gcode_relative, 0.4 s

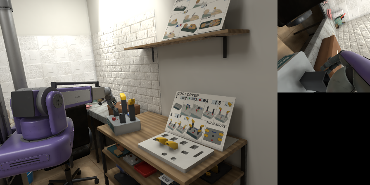R 441 680 128, 47 6 -88, -10 99 2, 52, tips 15 14 122, 24 81 123, 6 81 123, -8 30 74, -17 31 66. Camera 237 -778 529, 27 94 -19, 95 -29 -9

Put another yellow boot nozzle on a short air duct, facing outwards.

G91 G1 X0.5 Y-0.4 Z6.6 A0.0 B0.0 C0.0 S52.0
M100 (ring) -0.1 0.7 2.4
M100 (little) -0.8 1.1 2.6
